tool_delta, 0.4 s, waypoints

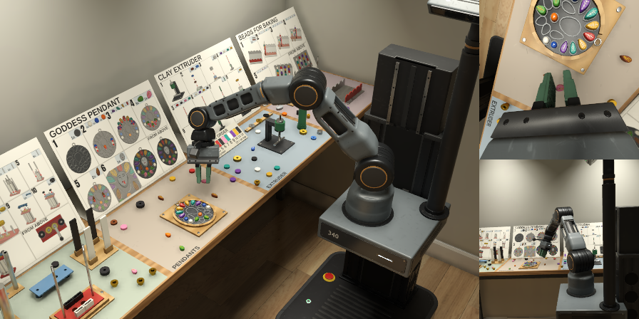R -113 1029 1424, 0 91 -42, -100 1 1, 17. Base. Camera 1879, 0 56 83, 100 0 0

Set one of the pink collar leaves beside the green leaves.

R542493521530500436499 B500500500
